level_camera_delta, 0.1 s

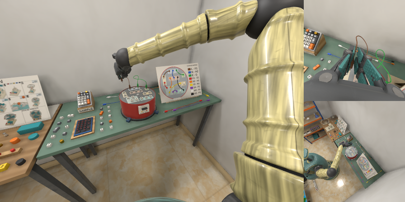R -207 231 652, -38 58 72, 88 0 47, 10. Base. Head -18 34. Camera 494, 0 56 83, 100 0 0

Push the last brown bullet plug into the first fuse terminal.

R503531496512482509498 B500500500
